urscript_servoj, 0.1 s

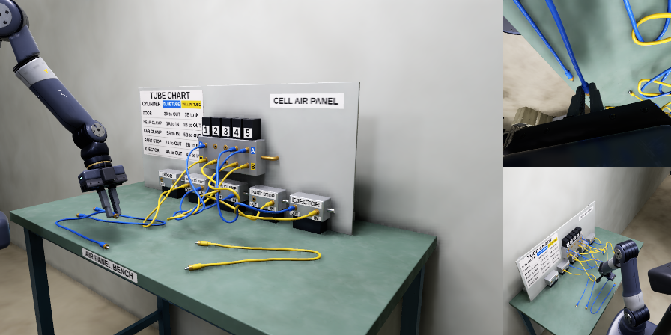R joints 31 33 112 -49 32 105, 348 -275 83, -4 -45 -89, 100 -8 0, 12. Torso joints 548. Base. Camera -157 -1149 390, 77 61 -20, 62 -78 -1
servoj([0.5345, 0.5782, 1.9497, -0.8553, 0.5652, 1.8358])
rq_move(228)
set_torso([0.548])
set_base([0.000, 0.000, 0.0000])

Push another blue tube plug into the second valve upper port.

servoj([0.4770, 0.4450, 1.9403, -0.7089, 0.5998, 1.5193])
rq_move(255)
set_base([0.000, 0.000, 0.0001])
